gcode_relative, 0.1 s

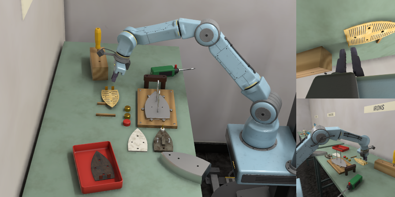R 710 -142 63, 31 10 -94, -9 99 8, 12. Base. Camera 660 1634 1165, -5 -83 -56, -100 2 6

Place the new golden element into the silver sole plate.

G91 G1 X0.3 Y-0.1 Z-0.7 A-0.1 B-0.1 C0.0 S12.0
